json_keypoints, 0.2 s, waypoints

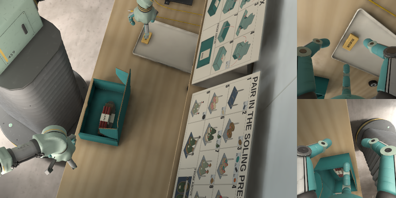R 456 -214 131, 0 1 -100, -93 37 0, 74, tips 0 -45 147, 39 23 147, -39 23 146. L 381 437 95, 0 -1 -100, 28 96 -1, 83, tips 0 50 147, 43 -25 147, -43 -25 147. Base. Camera 842 -336 1593, -16 31 -94, 84 54 4
{"right": {"points": [455.8, -216.2, 251.4, 500.2, -231.8, 131.3, 412.4, -197.1, 131.4], "thumb": [0.0, -45.1, 146.9], "index": [39.1, 22.6, 146.6], "middle": [-39.3, 22.7, 146.3]}, "left": {"points": [381.5, 437.6, 215.3, 395.7, 486.4, 95.0, 366.7, 387.5, 95.6], "thumb": [0.0, 49.9, 146.8], "index": [42.8, -24.7, 146.8], "middle": [-42.6, -24.6, 146.8]}, "base": [0.0, 0.0, 0.000]}

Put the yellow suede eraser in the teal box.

{"right": {"points": [455.6, -216.3, 251.4, 499.8, -231.8, 131.4, 412.5, -197.3, 131.5], "thumb": [0.0, -45.0, 146.9], "index": [39.7, 23.0, 146.4], "middle": [-39.5, 23.1, 146.4]}, "left": {"points": [381.5, 437.3, 207.1, 396.1, 486.8, 87.0, 367.3, 387.6, 87.1], "thumb": [0.0, 50.1, 146.8], "index": [42.7, -24.6, 146.7], "middle": [-43.0, -24.7, 146.8]}}
